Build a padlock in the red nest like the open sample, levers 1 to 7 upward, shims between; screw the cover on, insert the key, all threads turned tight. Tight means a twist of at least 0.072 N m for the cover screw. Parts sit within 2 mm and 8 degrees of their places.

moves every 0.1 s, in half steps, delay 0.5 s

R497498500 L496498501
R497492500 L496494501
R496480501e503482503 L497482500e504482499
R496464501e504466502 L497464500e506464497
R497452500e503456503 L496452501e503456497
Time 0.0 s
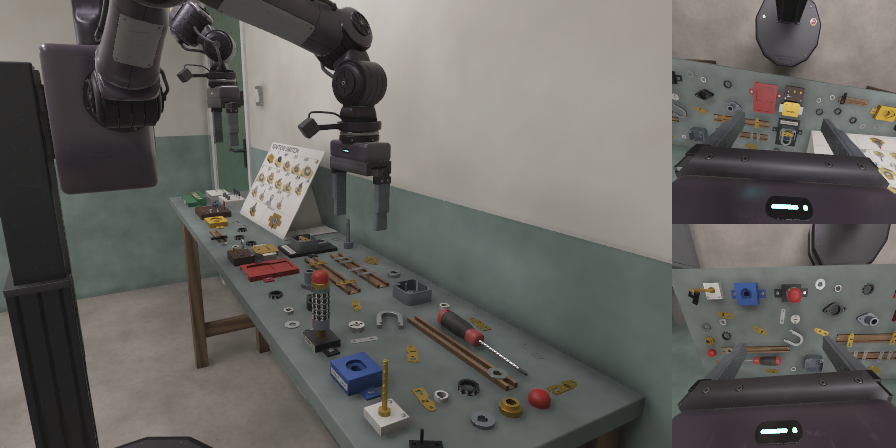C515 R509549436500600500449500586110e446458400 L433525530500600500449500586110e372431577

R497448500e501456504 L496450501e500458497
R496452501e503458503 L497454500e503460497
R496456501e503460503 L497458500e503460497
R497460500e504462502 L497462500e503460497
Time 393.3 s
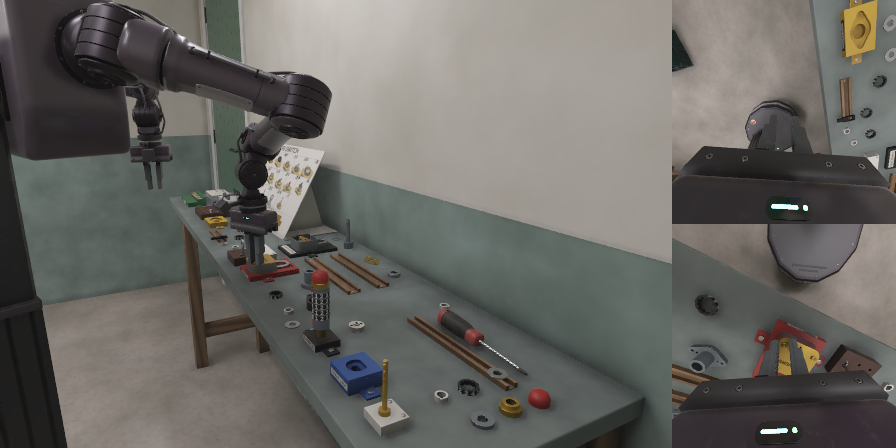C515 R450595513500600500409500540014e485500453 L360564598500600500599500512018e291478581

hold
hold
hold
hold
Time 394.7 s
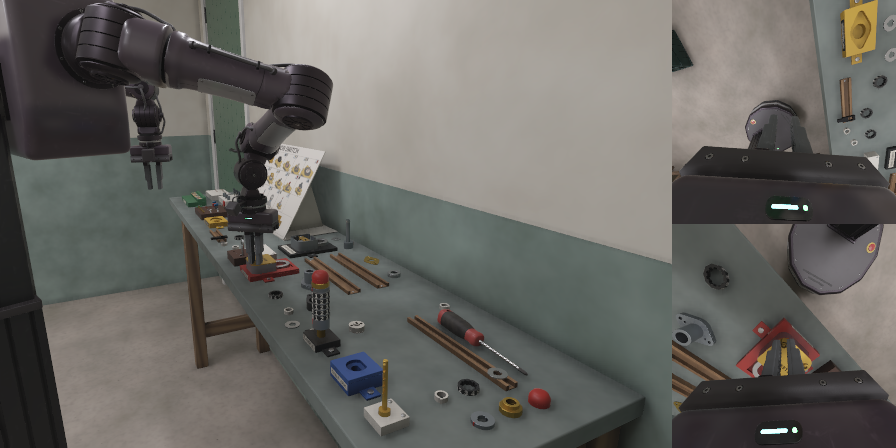C515 R450595513500600500404500530008e485499453 L360564598500600500599500512018e291478581

hold
hold
hold
R499484499
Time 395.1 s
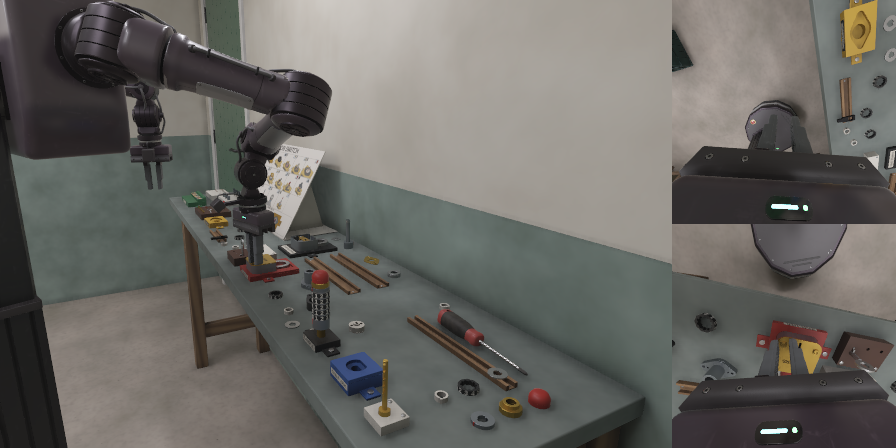C515 R450594513500600500432500574014e484502452 L360564598500600500599500512018e291478581

R499470499500498500500
R497474500500484500500e505480509
R497486503501466501500e505470517
R497492503500444500500e505470517
R497494503500426500500e501478518
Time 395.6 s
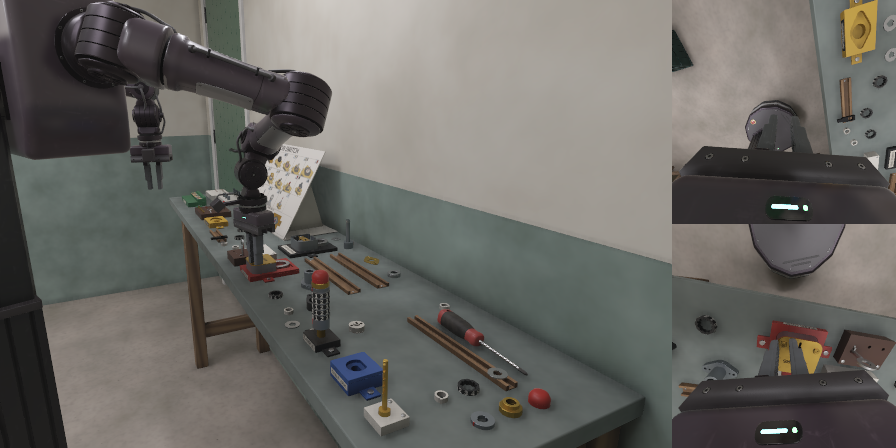C515 R450593513500600500433500574014e484501453 L360564598500600500599500512018e291478581

R497494503500412500500
R497494503500406500500
R496496504500404500500
R497498503500404500500e500480517
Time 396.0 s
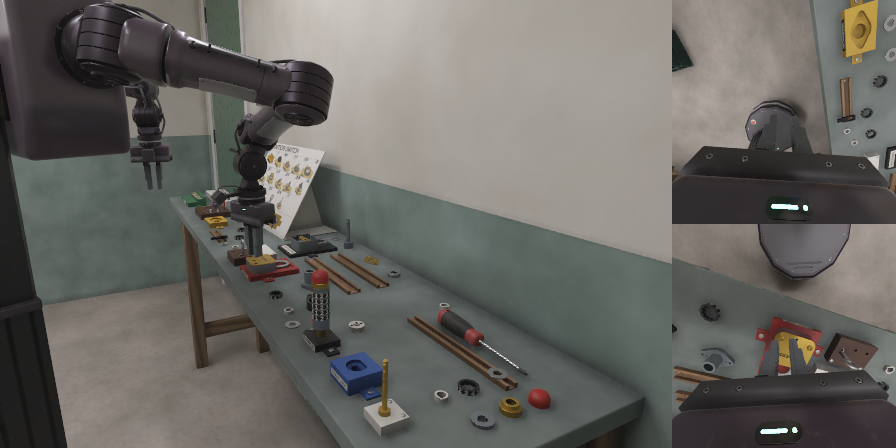C515 R450590514500600500420500560014e485497454 L360564598500600500599500512018e291478581

R498496504500404500500
R497496503500404500500
R497498503500404500500
R497498503501404499500e498480516
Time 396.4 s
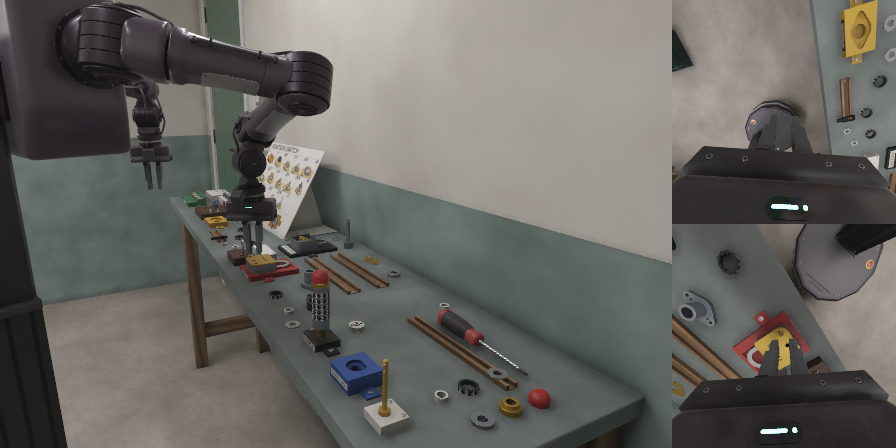C515 R449589515500600500400500497014e486493457 L360564598500600500599500512018e291478581

R497498503501404499500
R497498503500404500500
R497500503500404500500
R497498503500404500500
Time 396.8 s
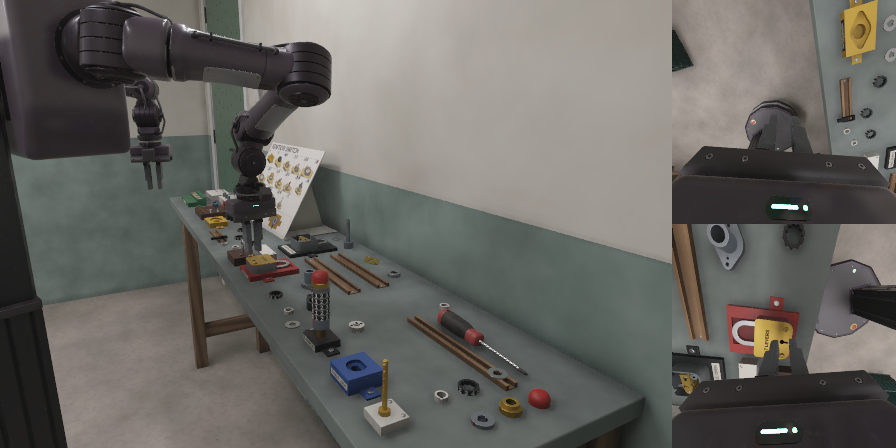C515 R448588517500600500428500431014e485489460 L360564598500600500599500512018e291478581

R497498503500404500500
R499500501500410500500
R499498499500444500500
R499498499
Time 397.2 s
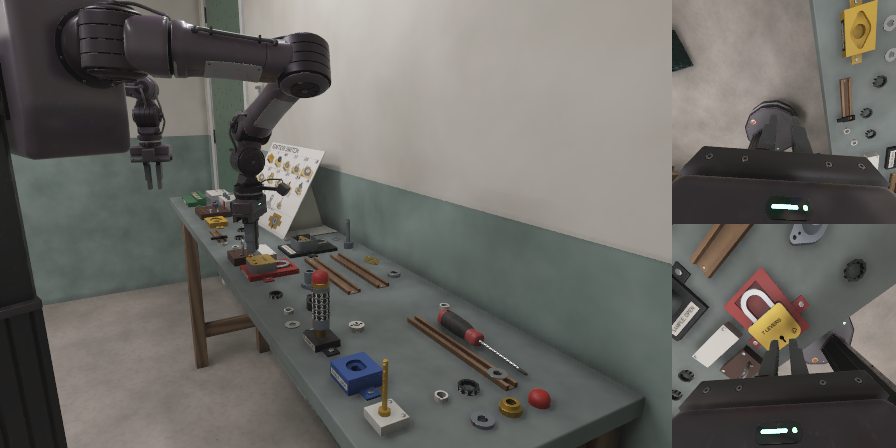C515 R448588518500600500503500400014e485484464 L360564598500600500599500512018e291478581

hold
hold
R499500499500458500500
R497500500500418500500
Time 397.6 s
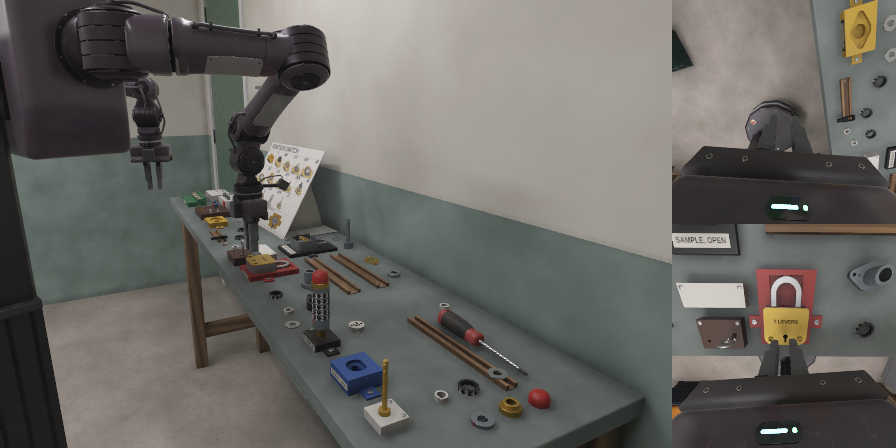C515 R447588519500600500558500418014e484482466 L360564598500600500599500512018e291478581

R499498501500406500500e494476517
R497498503500404500500
R497500503500402500500
R497500503501404501500
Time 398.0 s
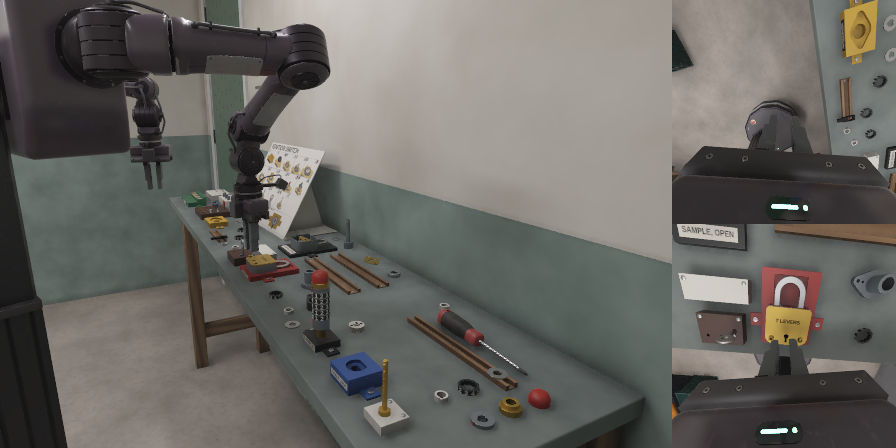C515 R447588519500600500570500429014e484481467 L360564598500600500599500512018e291478581

R497500503501404501500e494492511
R497500503501404499500e494498511
R499500501501404499500e497506506
R497500503500404500500
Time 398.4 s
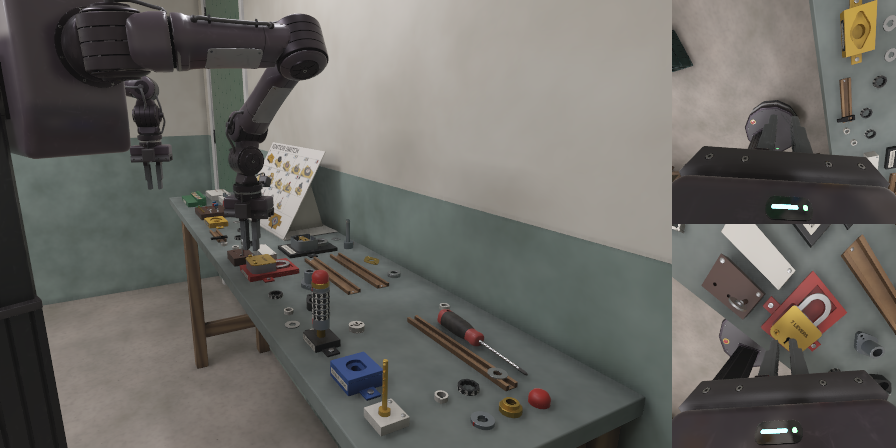C515 R446588520500600500600500494014e482476471 L360564598500600500599500512018e291478581

R497502503500404500500e496502510
R498502504500404500500e494504511
R497502503500408500500
R497502503500412500500
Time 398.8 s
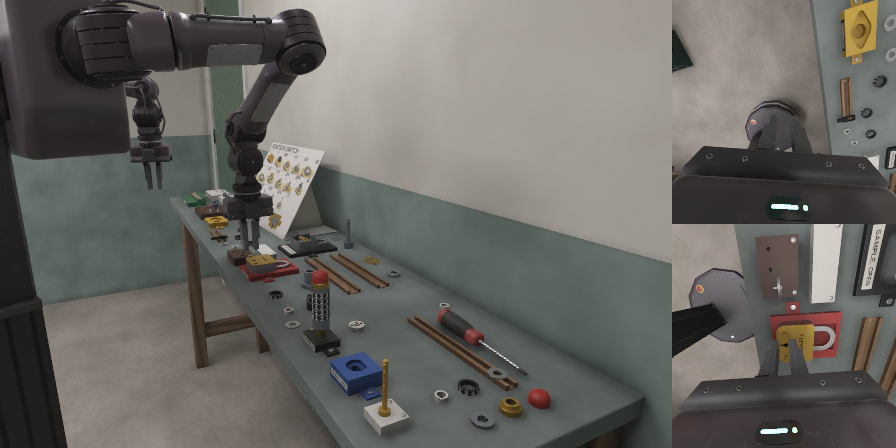C515 R446588522500600501578499563014e481475473 L360564598500600500599500512018e291478581

R497502503500424500500
R497504500500438500500
R499504499500454500500
R500504497500468500500
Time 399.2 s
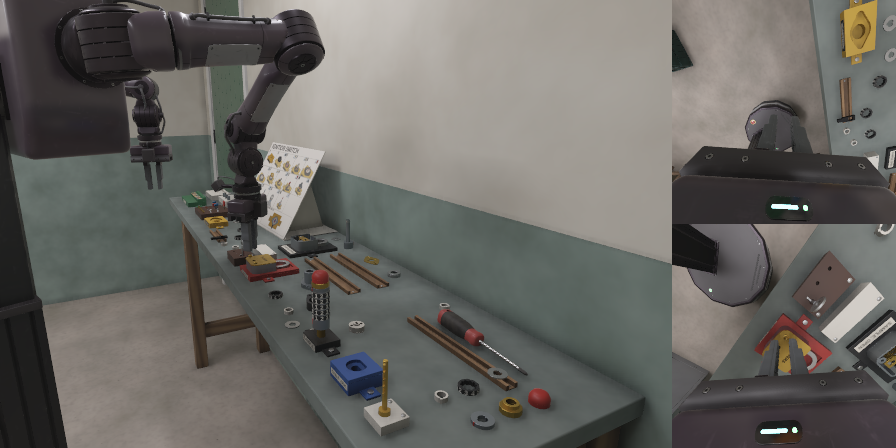C515 R445589523500600500517500599014e480474475 L360564598500600500599500512018e291478581

R500504497500482500500
R500506497500492500500
R500504497500496500500
hold
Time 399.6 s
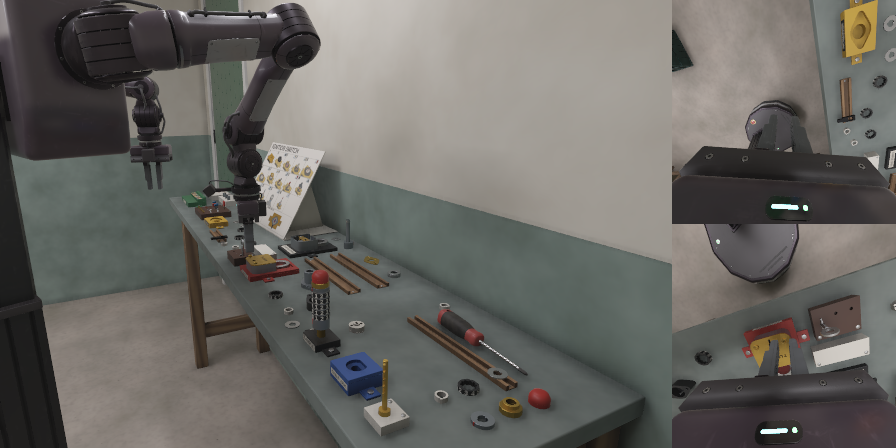C515 R445590524500600500472500596014e478471478 L360564598500600500599500512018e291478581

hold
R500508497
R500518497
R500516497
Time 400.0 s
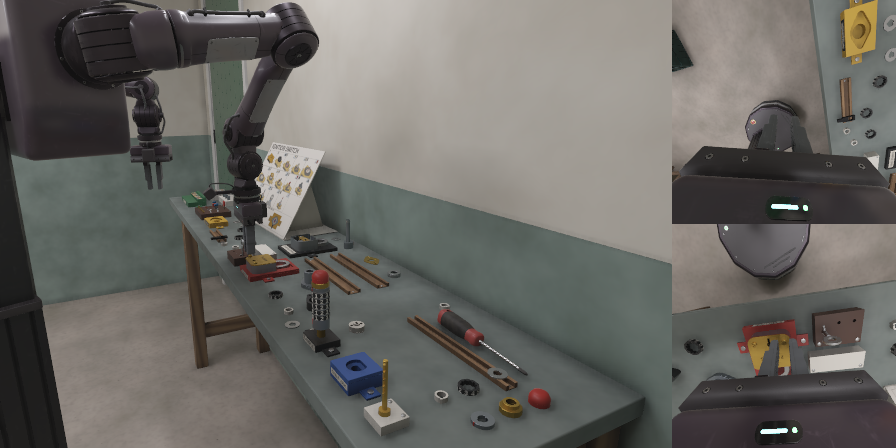C515 R445591524500600500459500591014e477471480 L360564598500600500599500512018e291478581

R500510497503500500500
hold
hold
hold
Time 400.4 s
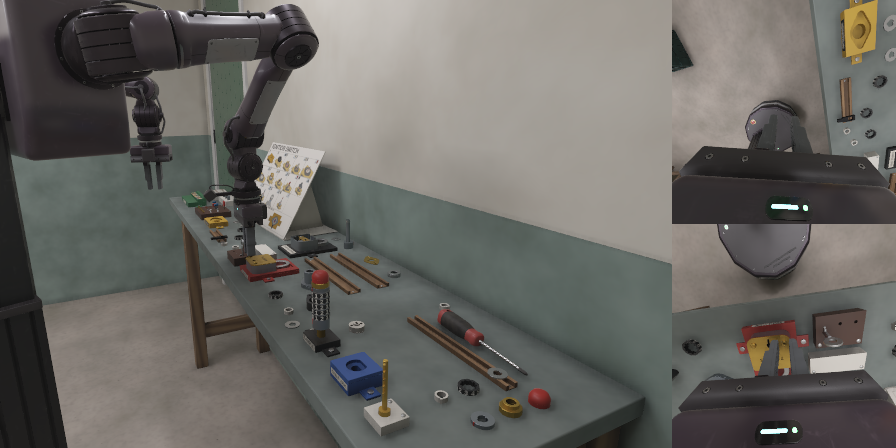C515 R445594524500600500459500591014e477472480 L360564598500600500599500512018e291478581

hold
R500502497500500500486
hold
hold
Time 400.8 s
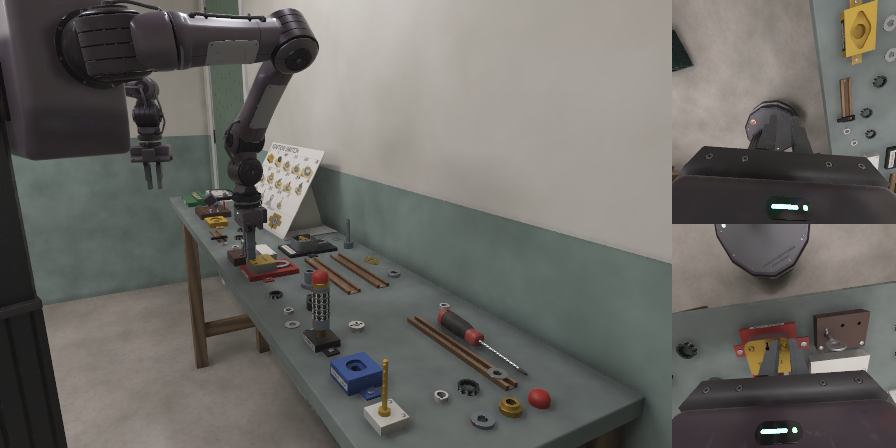C515 R445595524500600501459499591014e477473480 L360564598500600500599500512018e291478581

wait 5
R500500497500550500500
R500500497500600500500
R499502499501616501500e518556469
R499500499501616501500
R501500499501618501500
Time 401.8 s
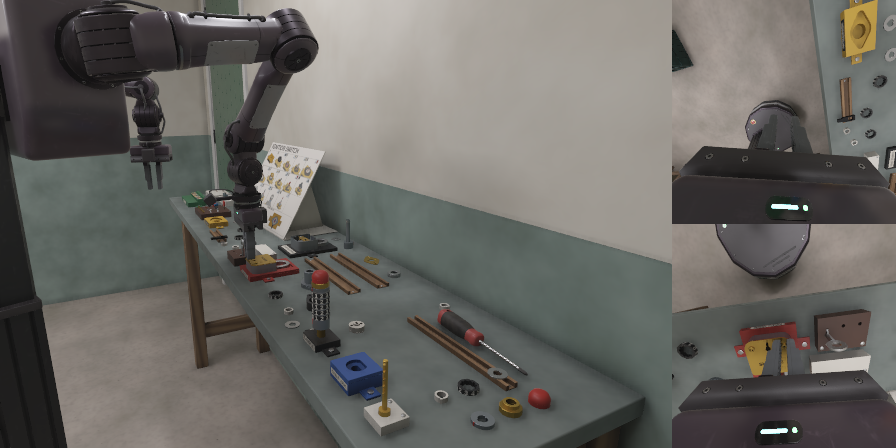C515 R445595523500600500459500591008e477473480 L360564598500600500599500512018e291478581

R500500497500618500500
R499500499500618500500
R500500497501616501500
R500500497500616500500
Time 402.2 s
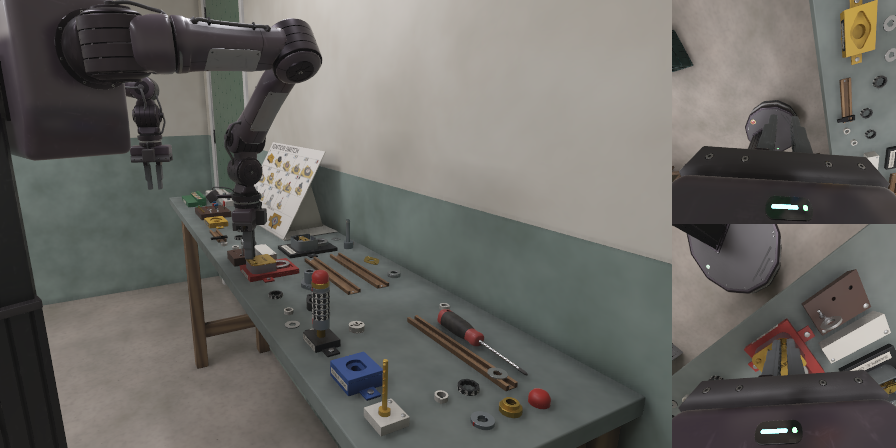C515 R445595523500600500517500598008e480480476 L360564598500600500599500512018e291478581

R500502497500618500500e499518496
R500500497500618500500
R500500497500616500500
R500502497500616500500
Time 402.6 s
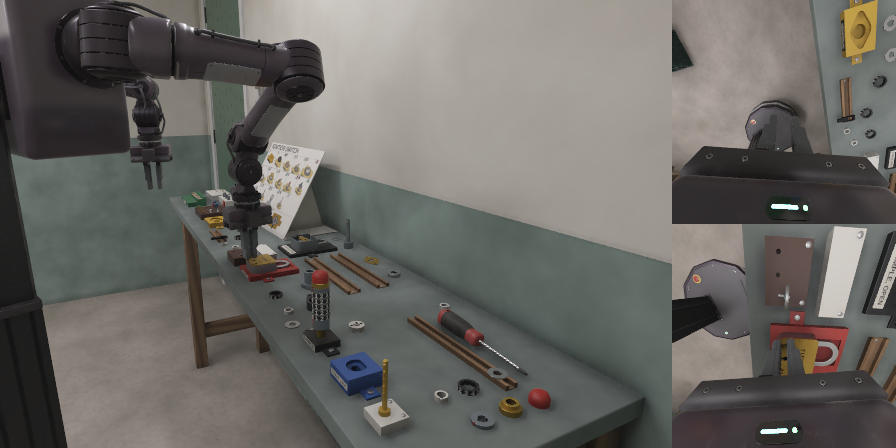C515 R445595524500600500588500548008e482488471 L360564598500600500599500512018e291478581

R500502497500616500500
R500500497500618500500
R500502497500618500500e497520491
R500502497500616500500e499508499
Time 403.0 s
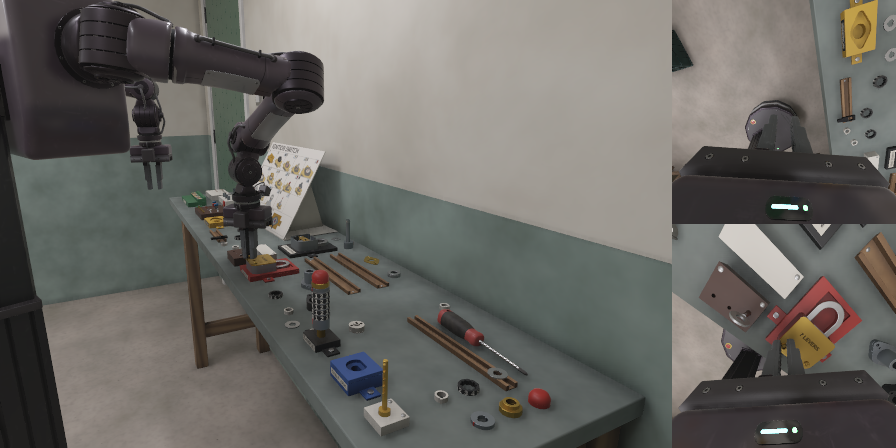C515 R445595524500600500592500461008e482493468 L360564598500600500599500512018e291478581

R502500496500616500500e500498503
R502500496500618500500e500498503
R502502496500618500500e500496503
R502502496500616500500e499502501
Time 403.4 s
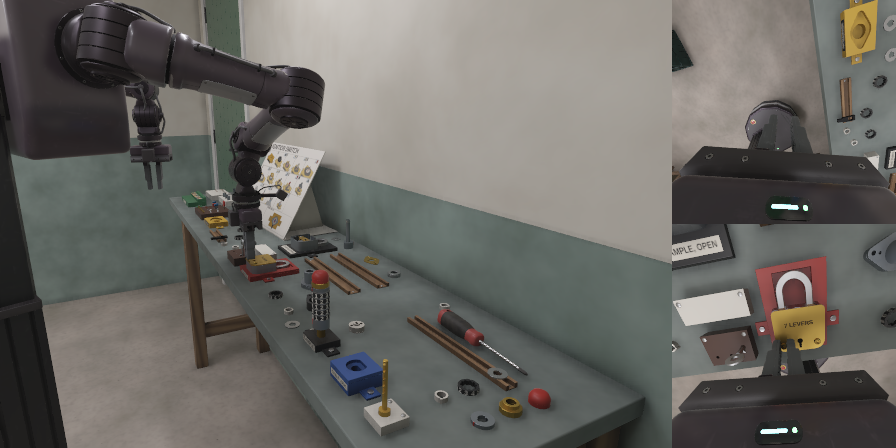C515 R444595524500600500528500404008e481500465 L360564598500600500599500512018e291478581

R502502496500616500500e499504501
R502502496500618500500e500502500
R502502496500618500510e499502501
R500502497500616500507
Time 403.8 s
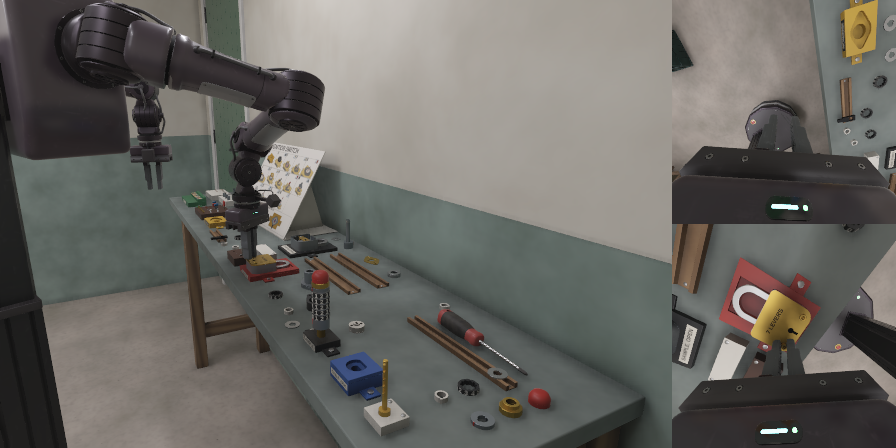C515 R445595524500600500434500425008e481500465 L360564598500600500599500512018e291478581

R500502497500608500500e497516494
R500502497500568500500
R500502494500524500500
hold
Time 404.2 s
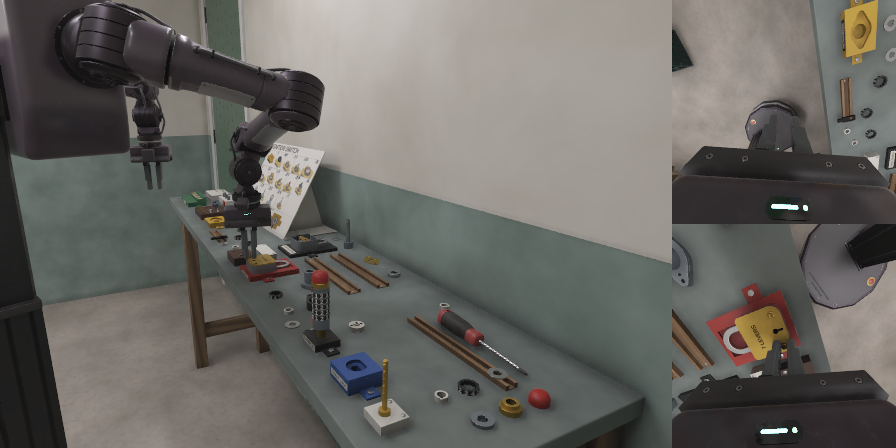C515 R445595524500600500400500505008e481500465 L360564598500600500599500512018e291478581

hold
hold
hold
R499500496500450500500
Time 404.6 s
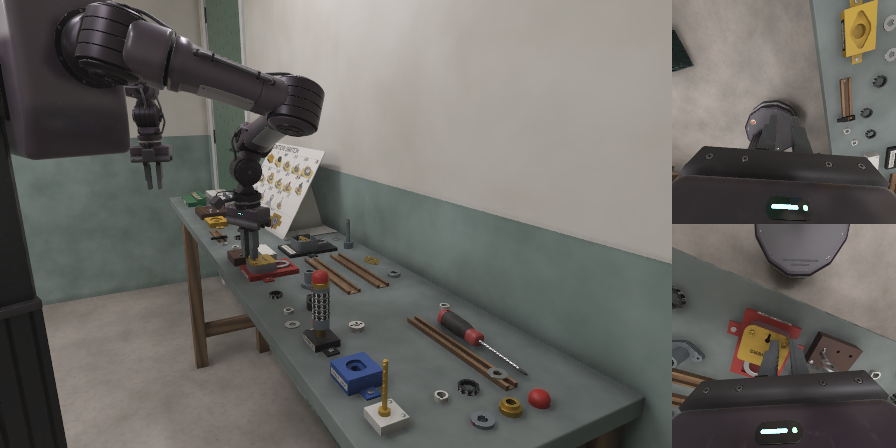C515 R445595524500600500422500563015e481503464 L360564598500600500599500512018e291478581

R499500496500400500500
R501500499500384500500e504472516
R500500497500384500500
R500500500500384500500
R500500500500384500500
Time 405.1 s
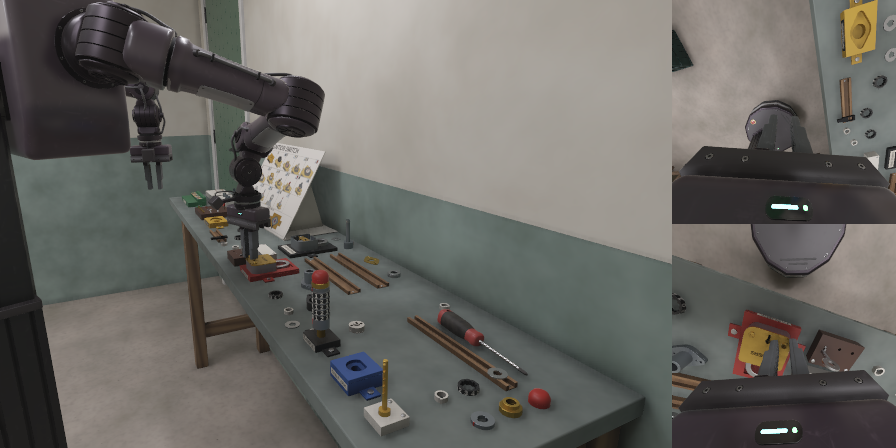C515 R445595524500600500420500560015e481502464 L360564598500600500599500512018e291478581

R499500499500386500500e500474517
R497500497501386499500
R497500497500384500500e498470518
R500500497500384500500
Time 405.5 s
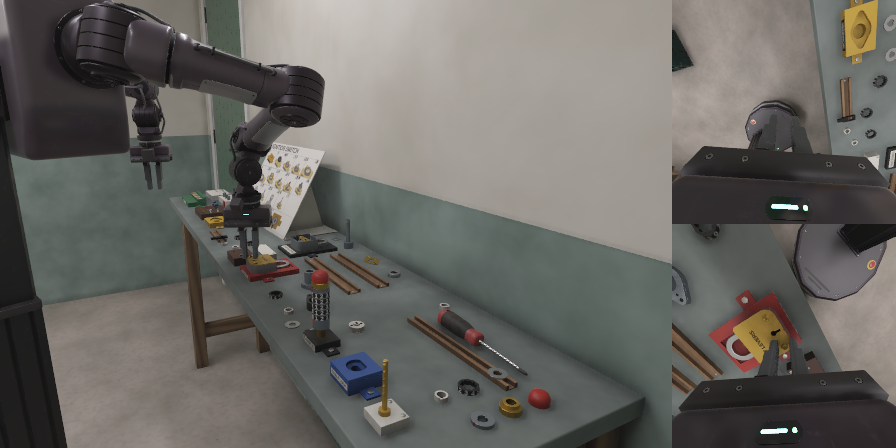C515 R445595523500600500403500477015e482497466 L360564598500600500599500512018e291478581

R501500499500384500500
R500500497500386500500e495472518
R499500496500386500500
R499498496500384500500e491468522
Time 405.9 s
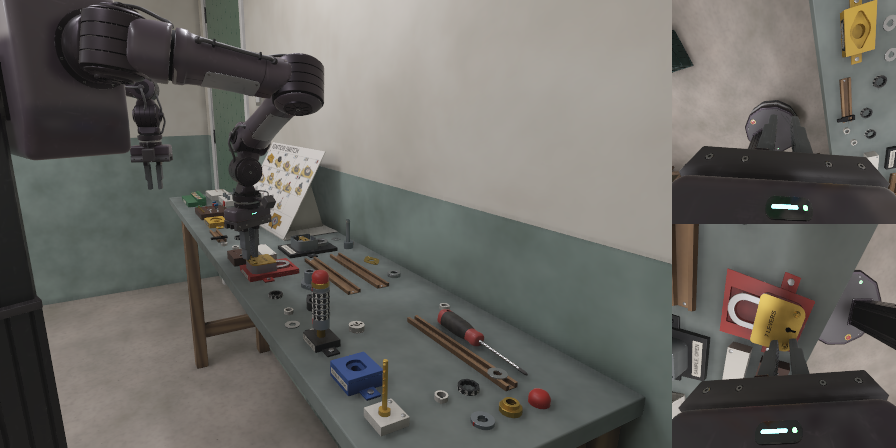C515 R445595524500600500446500416015e482492469 L360564598500600500599500512018e291478581

R499498496500384500500
R500498497503386500500e496484510 Le507500504
R500498497503386500500e499498501 Le506496503
R500498497500384500500e498500504 Le507496504
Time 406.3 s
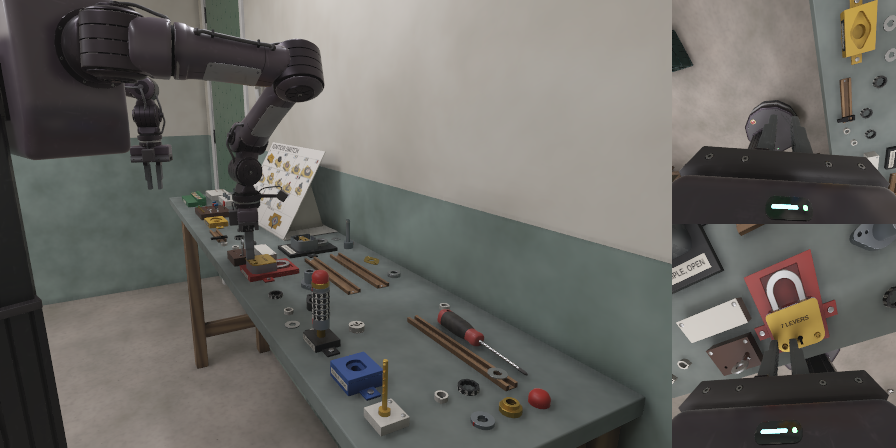C515 R445595524500600500531500405015e481486473 L360564598500600500599500512018e291478581

R500498497500384500500e498502504 Le507498504
R501498499500386500500e499502501 Le506498503
R500500497500386500500e499502501 Le506498503
R499500499501384499500e499502501 Le506500503
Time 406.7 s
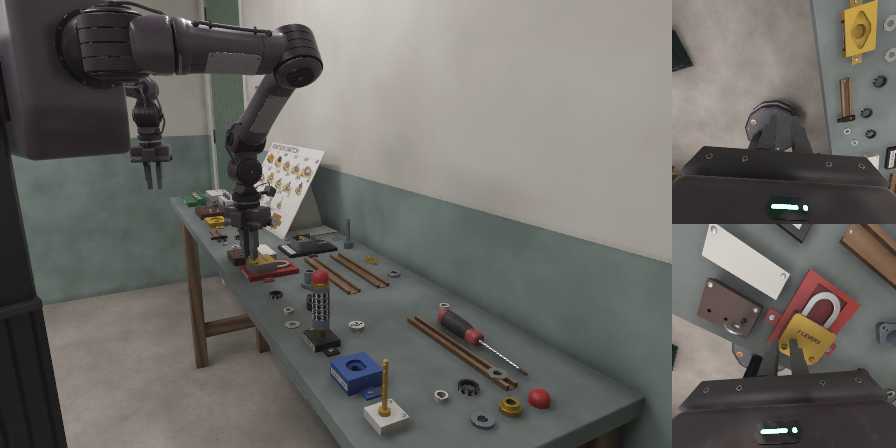C515 R444595524500600500593500463015e480480476 L360564598500600500599500512018e291478581

R500498497501384499500e498498504 Le506498503
R500498497500384500500
R500498497500386500500
R500498497500394500485
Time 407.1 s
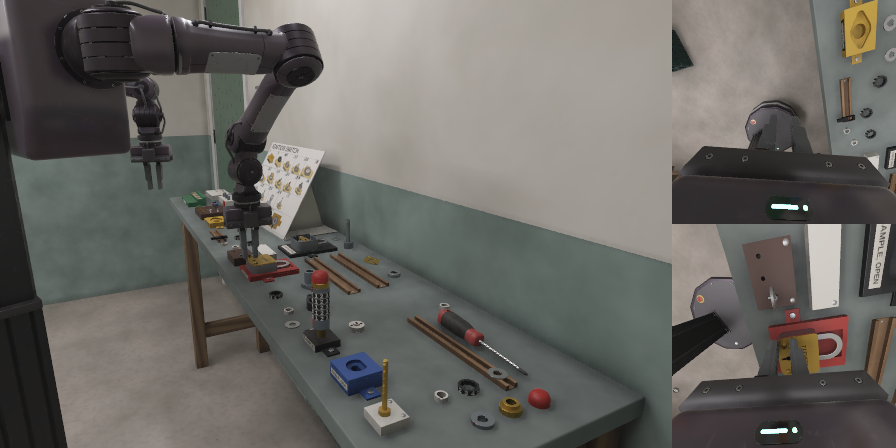C515 R445595524500600500587500548015e480480476 L360564598500600500599500512018e291478581

R499498499500434500500
R500500497500478500500
R502500496
hold
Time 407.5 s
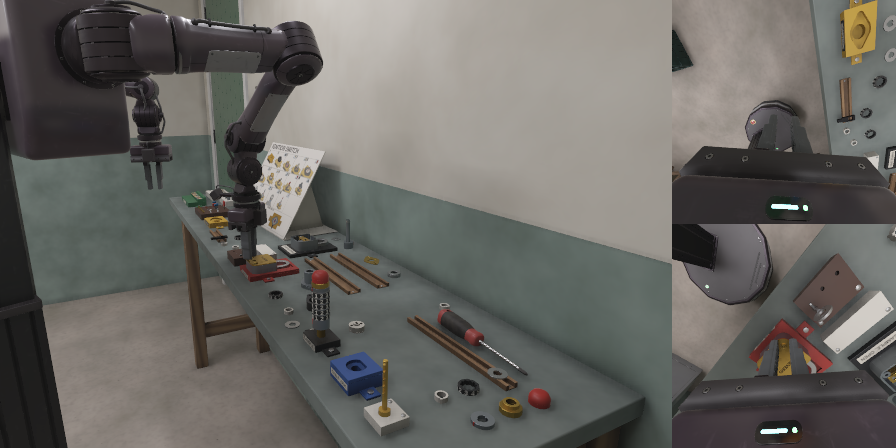C515 R445595524500600500517500598015e479478477 L360564598500600500599500512018e291477581

hold
hold
hold
R500498497500550500500
